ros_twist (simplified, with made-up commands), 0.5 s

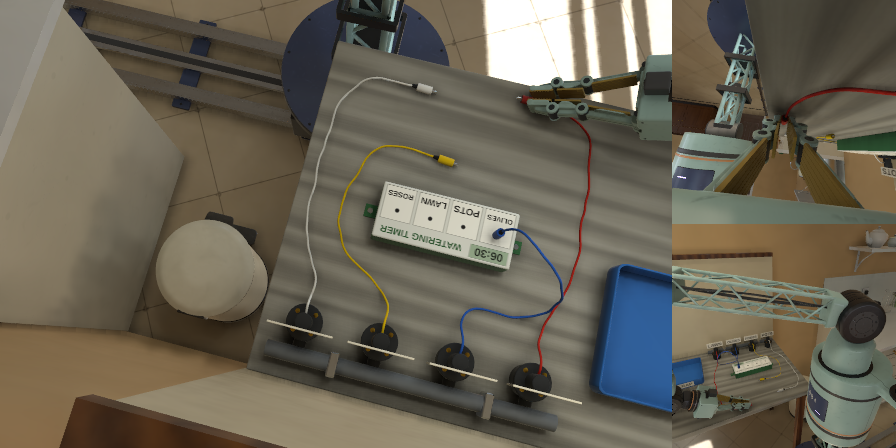R 367 -261 27, -86 0 -50, 0 -100 0, 13. Base. Camera 114 -778 1036, -5 19 -98, 97 25 0

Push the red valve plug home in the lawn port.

twist: {linear: {x: -0.006, y: -0.033, z: 0.046}, angular: {x: 0.00, y: -0.27, z: -0.14}}
gripper: {position: 0.000}
cmd_vel: {linear: {x: 0.000, y: 0.000}, angular: {z: 0.000}}
